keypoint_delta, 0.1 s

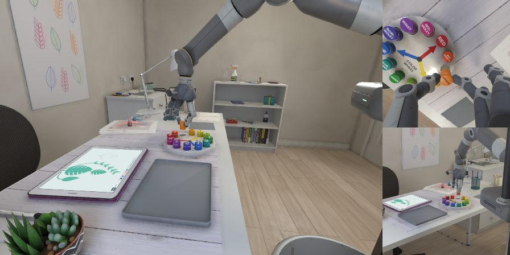R -32 232 845, -4 100 3, -69 -5 72, 24, tips 0 -25 175, 30 95 176, 0 23 177, -30 97 176. Base. Camera 323, 1 30 96, 100 -3 0

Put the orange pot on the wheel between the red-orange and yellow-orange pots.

R500501501489500511510501490t500512496i500500500m500481493r500500500
